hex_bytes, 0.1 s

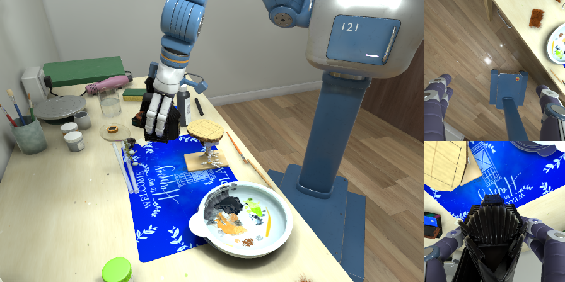R -121 334 576, -28 96 3, -13 -1 -99, 73, tips 0 -49 146, 12 41 147, -12 42 147. L 452 159 345, 0 100 0, -91 0 42, 126, tips 0 75 145, 12 -74 147, -12 -74 147. Camera 521, 0 56 83, 100 -1 0

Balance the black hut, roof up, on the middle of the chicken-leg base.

8BF7457C282C823898889800800800800800800800800800800800800800800800000800800800800800800800800800
